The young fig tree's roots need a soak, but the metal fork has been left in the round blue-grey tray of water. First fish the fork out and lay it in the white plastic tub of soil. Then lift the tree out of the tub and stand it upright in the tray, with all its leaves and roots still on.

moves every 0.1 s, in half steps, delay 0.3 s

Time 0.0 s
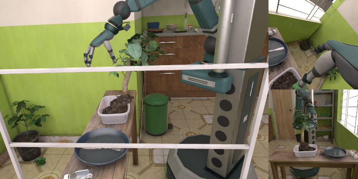C522 R463550451500600500405500468096t515488623i521606624m504606625e569471491

hold
Rm500498500
Ri498500500m500481499
Ri496500500m500456485
Ri495500500m501445462
Rm502460457
Ri498500500m502483470
Rm501496488
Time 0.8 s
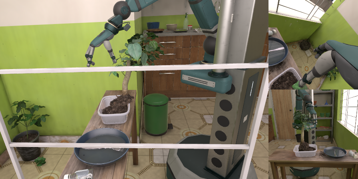C522 R463550451500600500405500468085t515488623i518605624m504571617e569471491

Rm500499494
Rt500501500i500499500m500500495
R501498492502496502500t500512501i500489501
R506498479504490504500t500513501i500487501
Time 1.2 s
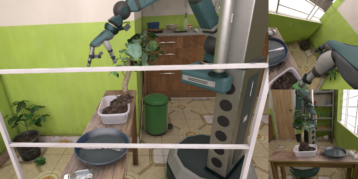C522 R463550451500600500405500468072t515488623i516605624m506543579e569471491

R509496463507482507500t500513499i499485495
R514496451509476511500t500511493i500486487
R515494440509472513500t500513485i500487484
R517494438509470515500t500511484i501490488
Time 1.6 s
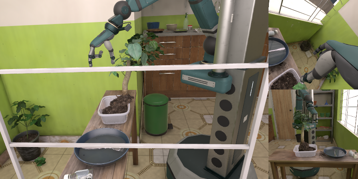C522 R464549448498600502407499463054t515499624i516593625m506543574e569471491

R517494436511468515500t501511489i501491495
R518494434511470515500t501511495i501491499
R518496434509470515500i501495500
R518496434509470515500t501508500i501495500
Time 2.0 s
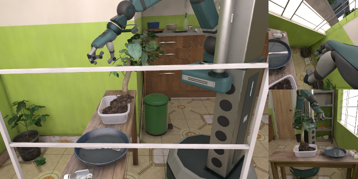C522 R466548436487599508417494444029t516515609i516575608m506543574e571471488

R518496434509470515500t500498500i501498499m500500499
R518494434510470517500t500503498i501492496m500500497
R518494436510470517500t500501500i500498500m500500501
R518494434510472517500t501503500m500500501
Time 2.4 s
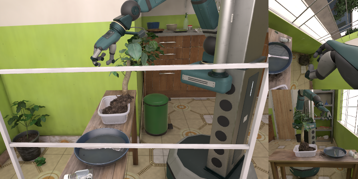C522 R469547423474596511433491426015t517526607i517568608m506543574e572472484

R518496434510472517500i500499501
R518496434510472519500t501507497i501493497m500500497
R518496436508472519500t500501500i500501500m500500501
R519496438508474519500m500500501
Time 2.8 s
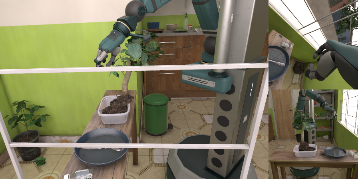C522 R471546410460591512451490413012t517527606i518565607m506543574e572473480

R516496448507480515500
R511496463505486512500
R508498477503492506500
hold
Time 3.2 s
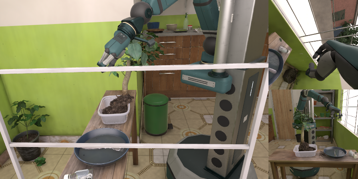C522 R474545397446584509471491405010t518529606i518565607m506543574e573475475

hold
hold
R500502500
R500508500e500508500
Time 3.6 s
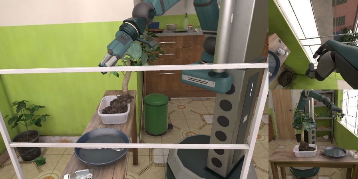C522 R475544393443582507476492403011t517529606i518565607m506543574e573475473

R500518500e500518500
R500526500e502528502
R500534500e502536502
R500542500e500542500
R500550500e500544500
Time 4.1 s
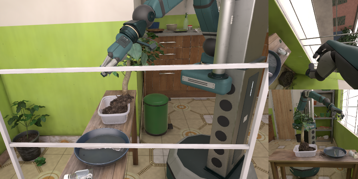C522 R475547393443582507476492403011t517529606i518565607m506543574e573477473

R500552500e500544500
R502548500e500544500
R502542502e500542500
R500542502e500542500
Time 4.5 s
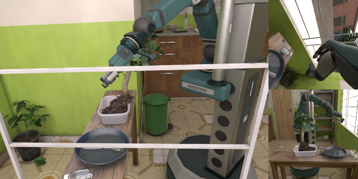C522 R475557393443582507476491403011t517529606i518565607m506543574e572486473

R500542500e500542500
R500540500e500542500
R500540500e500542500
R500540500e500542500
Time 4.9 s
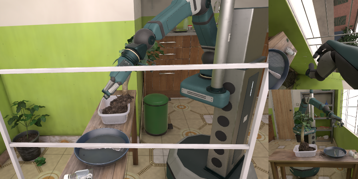C522 R475566393443582507476491403011t517529606i518565607m506543574e572495473

R500544500e500542500
R500542500e500542500
R500540500e500542500
R500540500e500542500
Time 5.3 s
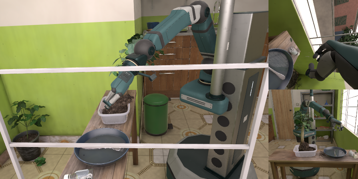C522 R475575393443582507476491403011t517529606i518565607m506543574e572504473

R502540500e502540502
R500540500e502540502
R500540500e500540500
R500540502e500540500
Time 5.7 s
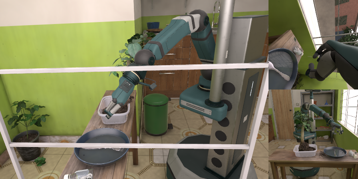C522 R475584393443582507476491403011t517529606i518565607m506543574e572513473

R500540500e502540502
R500540500e500542500
R500542500e500542500
R502540500e502540502
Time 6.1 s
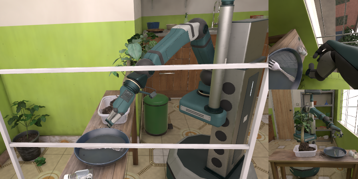C522 R475593393443582507476491403011t517529606i518565607m506543574e572521473

R500540500e500540500
R500538500e500540500
R500540500e500540500
R500538500e502540502
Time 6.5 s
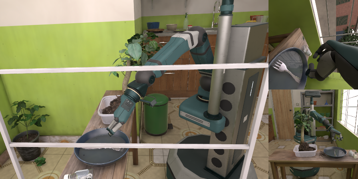C522 R475601393443582507476491403011t517529606i518565607m506543574e572530473

R500534500e502540502
R500526502e504536504
R500516502e502524502
R500506500
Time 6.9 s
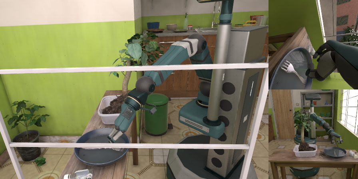C522 R475610393443582507476491403011t517529606i518565607m506543574e572538473

hold
hold
hold
hold
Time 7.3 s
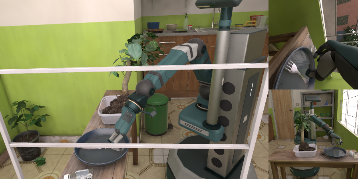C522 R475612393443582507476491403011t517529606i518565607m506543574e573544473

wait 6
R491512515498504498500
R480526528497510494500
R473536533497512492500
R475538530497512492500
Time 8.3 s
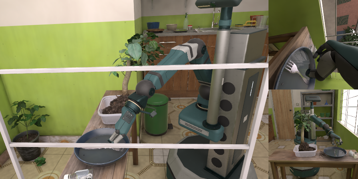C522 R475613393443582507475491403011t517529606i518565607m506543574e573544473

R482538524499510494500
R491534513500504496500
R498520504
hold
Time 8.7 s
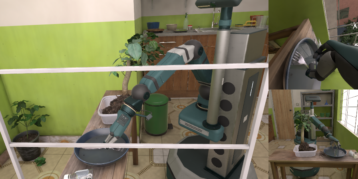C522 R470620399448585510467491406011t517529606i518565607m506543574e569545473

R500500502500500500500
hold
R500502500
R500508500
R500514500
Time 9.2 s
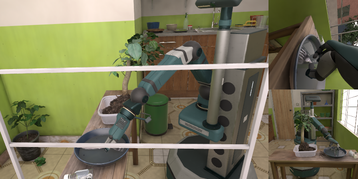C522 R469624400449585511465491407011t517529606i518565607m506543574e568546473

R500512500
R500508500
hold
hold
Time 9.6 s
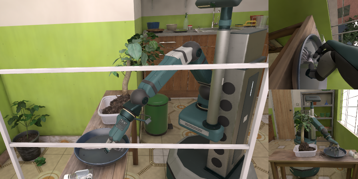C522 R469626400449585511465492407011t517529606i518565607m506543574e567547473

Rt500505500i500496500
hold
Ri500495500
Ri500495500
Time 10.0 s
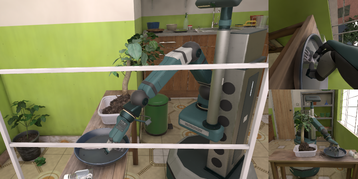C522 R469627400449585511465491407010t517529606i518565607m506543574e567547472

Rt500501500
Rt500497500i500499500
Rt501501499i501497499m500500499
Rt501504498i501495498m500500497
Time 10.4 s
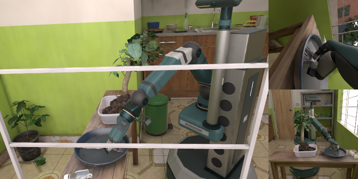C522 R469627400449585511465491407003t517533606i518560608m506543574e567547472

Rt501507498i501494497
Ri501494497m500500497
Ri501494497m500500497
Rt500506497m500500497
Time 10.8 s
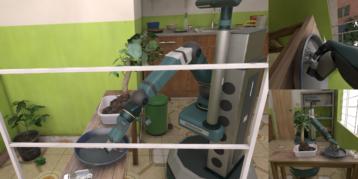C522 R469626400449585511465491407002t518534606i519558607m506543572e567547472

Ri501494497m500500497
Ri501493497m500500497
Rt501506498m500500497
Rt502504499i501495498m500500497
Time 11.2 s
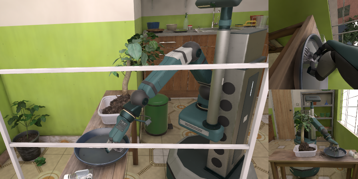C522 R469626400449585511465491407000t517535605i519557607m506543568e567547472

hold
hold
Rt502503499i501496498m500501500
hold
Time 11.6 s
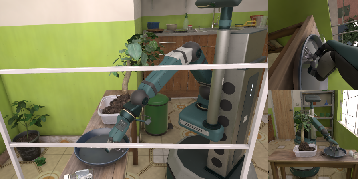C522 R469626400449585511465491407000t516536605i519556607m506543565e567547472

hold
hold
hold
hold
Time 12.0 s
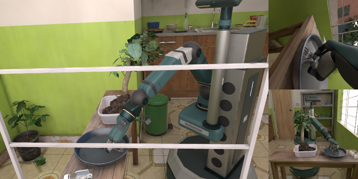C522 R469626400449585511465491407000t516536605i519556607m506544564e567547472

hold
hold
hold
hold
hold
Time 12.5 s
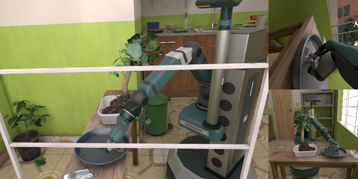C522 R469626400449585511465491407000t516536605i519556607m506544564e567547472

hold
hold
hold
hold
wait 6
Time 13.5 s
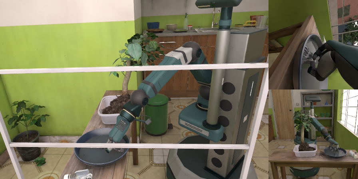C522 R469626400449585511465491407000t516536605i519556607m506544564e567547472

hold
hold
hold
hold
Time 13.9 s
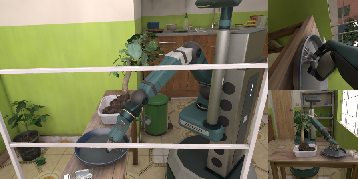C522 R469626400449585511465491407000t516536605i519556607m506544564e567547472

hold
hold
hold
hold
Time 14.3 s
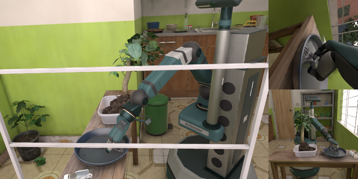C522 R469626400449585511465491407000t516536605i519556607m506544564e567547472

hold
hold
hold
hold
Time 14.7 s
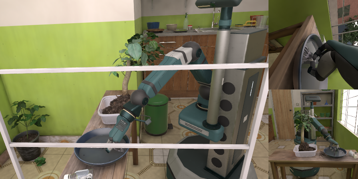C522 R469626400449585511465491407000t516536605i519556607m506544564e567547472

hold
hold
hold
hold
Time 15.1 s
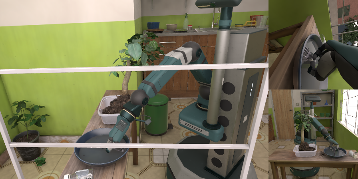C522 R469626400449585511465491407000t516536605i519556607m506544564e567547472

hold
hold
hold
hold
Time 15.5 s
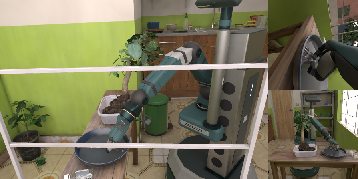C522 R469626400449585511465491407000t516536605i519556607m506544564e567547472

hold
hold
hold
hold
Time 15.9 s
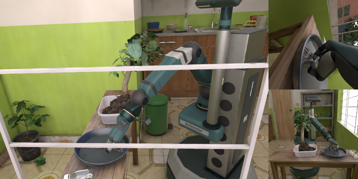C522 R469626400449585511465491407000t517536605i519556607m506544564e567547472

hold
hold
hold
hold
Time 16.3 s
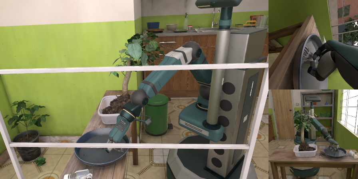C522 R469626400449585511465491407000t517536605i519556607m506544564e567547472

hold
hold
hold
hold
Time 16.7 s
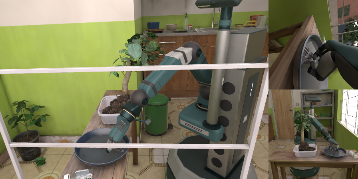C522 R469626400449585511465491407000t517536605i519556607m506544564e567547472

hold
hold
hold
hold
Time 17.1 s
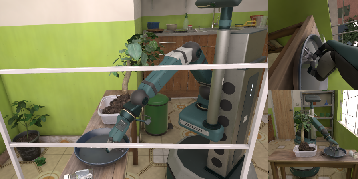C522 R469626400449585511465491407000t517536605i519556607m506544564e567547472

hold
hold
hold
hold
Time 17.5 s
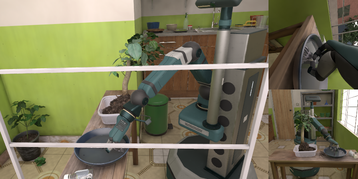C522 R469626400449585511465491407000t517536605i519556607m506544564e567547472

hold
hold
hold
hold
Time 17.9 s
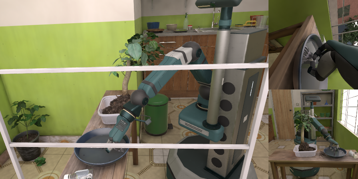C522 R469626400449585511465491407000t517536605i519556607m506544564e567547472

hold
hold
hold
hold
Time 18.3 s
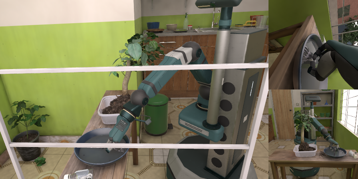C522 R469626400449585511465491407000t517536605i519556607m506544564e567547472

hold
hold
hold
hold
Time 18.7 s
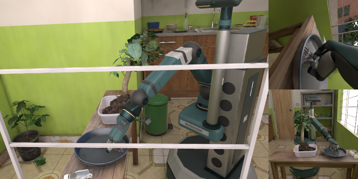C522 R469626400449585511465491407000t517536605i519556607m506544564e567547472

hold
R498486502494502505500
R498468502489504509500
R498452502483504514500
